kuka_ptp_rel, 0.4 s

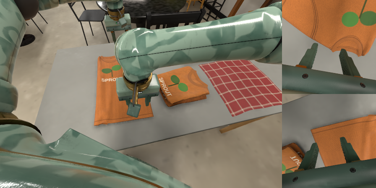R joints 116 -7 -98 103 128 -92 104, 335 105 114, 0 1 -100, -53 85 1, 50. L joints 117 38 -117 66 136 -94 84, 628 328 115, 1 -1 -100, -54 84 -1, 50. Torso joints 236. Base. Camera 175 28 456, 49 21 -84, 39 -92 0

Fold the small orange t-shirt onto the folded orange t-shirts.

R: PTP_REL {A1 -1.77, A2 -0.61, A3 -1.18, A4 -0.61, A5 -2.06, A6 0.77, A7 -0.67}
L: PTP_REL {A1 -2.00, A2 -0.87, A3 0.25, A4 -1.68, A5 -0.94, A6 1.45, A7 -0.72}
